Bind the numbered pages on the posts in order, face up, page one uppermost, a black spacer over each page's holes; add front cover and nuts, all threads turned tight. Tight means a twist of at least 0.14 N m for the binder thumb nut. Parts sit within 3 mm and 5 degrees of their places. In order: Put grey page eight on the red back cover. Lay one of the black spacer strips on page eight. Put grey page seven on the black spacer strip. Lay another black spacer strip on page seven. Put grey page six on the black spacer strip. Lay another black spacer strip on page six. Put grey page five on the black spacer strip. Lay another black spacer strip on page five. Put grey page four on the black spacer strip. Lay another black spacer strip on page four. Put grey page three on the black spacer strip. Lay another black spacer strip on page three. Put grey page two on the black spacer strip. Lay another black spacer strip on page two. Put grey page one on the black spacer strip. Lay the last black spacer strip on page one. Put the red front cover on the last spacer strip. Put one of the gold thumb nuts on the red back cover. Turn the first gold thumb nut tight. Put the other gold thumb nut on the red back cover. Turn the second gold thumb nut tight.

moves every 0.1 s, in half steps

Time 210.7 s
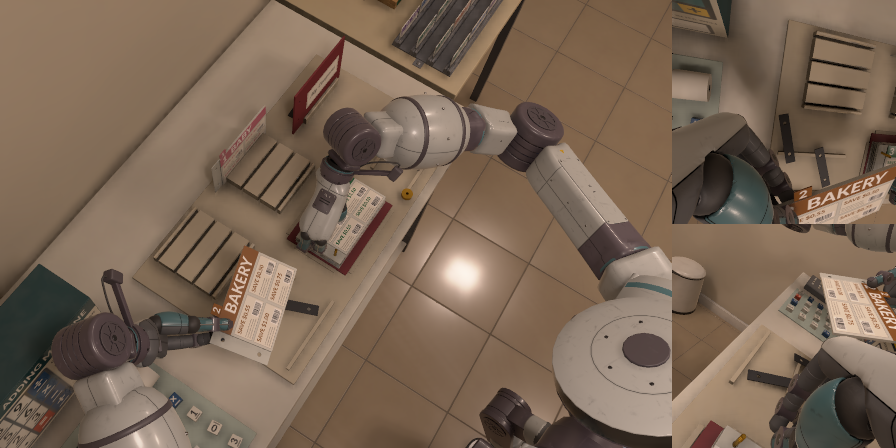C565 R518824388499600501448500415000t521551653i530566654m506563654e628809443 L473793334593529521531406490000t521452653i529432654m506432654e484791226

L520506472492496482500
L512504484495498487500t500490496m500505497
hold
hold
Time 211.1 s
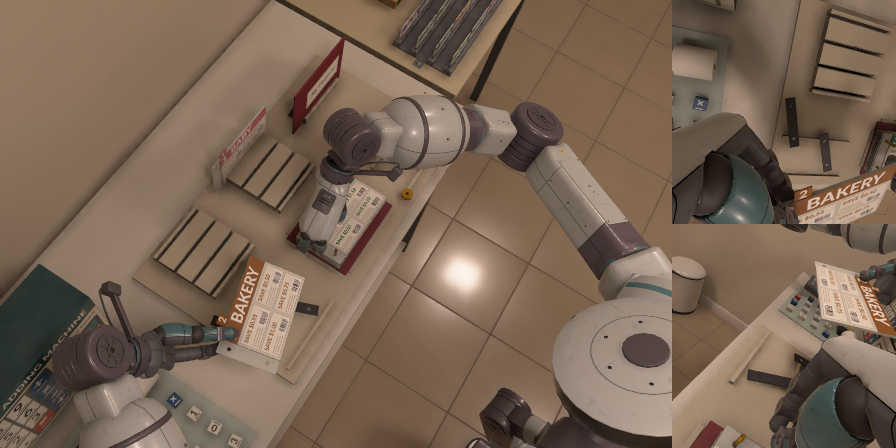C565 R518824388499600501448500415000t521551653i530566654m506563654e628809443 L475793331595523522525403493000t521452653i529432654m506433654e485792222

hold
R497490494500508500500 L487488475501496501500
R494484486500516500500t500493501i500507501m500509501 L475474447503488503500
R490486475500524500500t500473503i500521503m499527504 L464462424506482505500m500503499
